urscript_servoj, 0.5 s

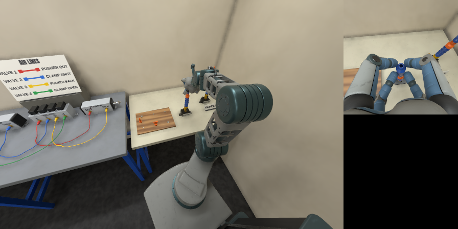R joints 63 -39 -15 129 -1 18 133, 534 -321 280, 68 -29 -68, -71 -48 -51, 28, tips 0 -23 156, 24 0 157, 0 24 156, -24 0 156. Torso joints 531. Base. Camera 8 123 742, 58 -34 -74, -50 -86 0
servoj([1.1044, -0.6829, -0.2548, 2.2593, -0.0164, 0.3134, 2.3226])
rq_move(210)
set_thumb([0.000, -0.023, 0.156])
set_index([0.024, 0.000, 0.157])
set_middle([0.000, 0.024, 0.156])
set_ring([-0.024, 0.000, 0.156])
set_torso([0.531])
set_base([0.000, 0.000, 0.0000])

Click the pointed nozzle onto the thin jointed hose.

servoj([1.1060, -0.6899, -0.2454, 1.9138, -0.0783, 0.7444, 2.2548])
rq_move(188)
set_thumb([0.000, -0.030, 0.157])
set_index([0.031, 0.000, 0.158])
set_middle([0.000, 0.031, 0.157])
set_ring([-0.031, 0.000, 0.157])
